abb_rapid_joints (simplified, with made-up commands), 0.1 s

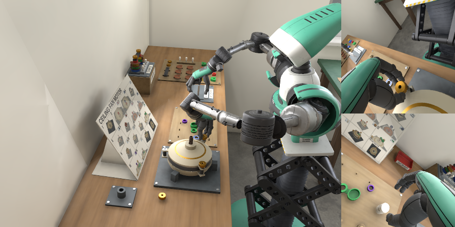R joints 103 76 -89 135 63 -74 62, 449 -215 150, 0 1 -100, 100 1 0, 56, tips 15 11 124, 24 82 125, 7 82 126, -10 40 66, -21 39 60. L joints 115 46 -113 104 135 -67 -79, 411 95 103, 1 2 -100, 53 85 2, 18, tips 12 -29 124, 25 -62 126, 7 -62 125, -9 -40 60, -21 -40 54. Torso joints 232. Base. Camera 455 1283 926, 7 -85 -52, -99 -10 3
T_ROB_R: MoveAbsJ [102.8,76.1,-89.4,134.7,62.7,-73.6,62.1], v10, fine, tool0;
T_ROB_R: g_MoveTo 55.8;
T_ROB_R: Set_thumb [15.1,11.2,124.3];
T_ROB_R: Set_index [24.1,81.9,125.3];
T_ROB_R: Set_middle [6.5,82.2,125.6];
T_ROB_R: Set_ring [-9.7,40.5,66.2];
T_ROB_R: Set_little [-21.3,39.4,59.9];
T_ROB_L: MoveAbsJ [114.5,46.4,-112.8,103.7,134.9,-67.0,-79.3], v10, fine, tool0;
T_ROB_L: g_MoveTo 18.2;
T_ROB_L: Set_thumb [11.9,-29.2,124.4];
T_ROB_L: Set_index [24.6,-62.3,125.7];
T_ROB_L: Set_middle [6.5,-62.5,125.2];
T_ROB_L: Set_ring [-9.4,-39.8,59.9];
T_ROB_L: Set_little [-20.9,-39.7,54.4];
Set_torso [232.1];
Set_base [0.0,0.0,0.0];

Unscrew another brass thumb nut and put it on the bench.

T_ROB_R: MoveAbsJ [102.9,76.1,-89.3,134.9,62.7,-73.8,62.2], v10, fine, tool0;
T_ROB_R: g_MoveTo 56.1;
T_ROB_R: Set_thumb [15.1,11.3,124.3];
T_ROB_R: Set_index [24.1,81.5,125.2];
T_ROB_R: Set_ring [-9.7,40.5,65.6];
T_ROB_R: Set_little [-21.2,39.4,60.0];
T_ROB_L: MoveAbsJ [121.8,54.9,-120.0,115.9,126.9,-49.0,-52.2], v500, fine, tool0;
T_ROB_L: g_MoveTo 3.4;
T_ROB_L: Set_thumb [20.0,-50.1,117.4];
T_ROB_L: Set_index [22.6,-52.0,122.4];
T_ROB_L: Set_middle [6.1,-54.5,121.9];
T_ROB_L: Set_ring [-9.4,-39.8,57.3];
T_ROB_L: Set_little [-20.7,-39.7,53.4];
Set_base [-0.1,0.0,0.0];
